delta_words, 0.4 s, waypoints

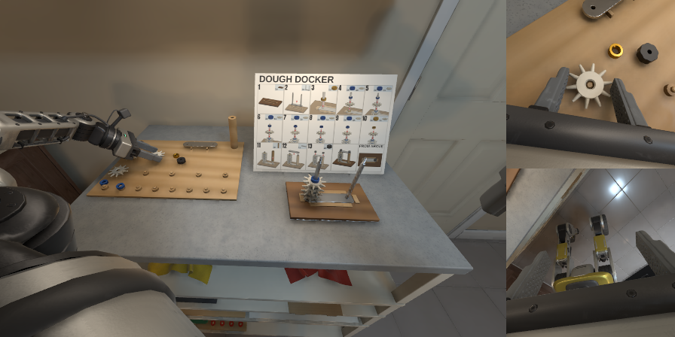R 259 124 74, 0 100 0, 82 0 -57, 110. L -340 386 540, 59 71 40, 56 0 -83, 55. Base. Head 35 40. Camera 412, 0 64 77, 100 0 0

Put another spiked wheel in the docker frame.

L right 1 up 15 near 1 tipaway 0 close 7 B500500500
